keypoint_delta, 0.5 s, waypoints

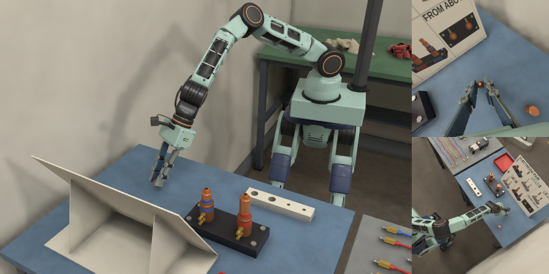R -166 725 943, -42 85 -32, -59 1 81, 19. Camera 772, -1 53 85, 100 3 0

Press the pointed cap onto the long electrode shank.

R535418472501500506519500473
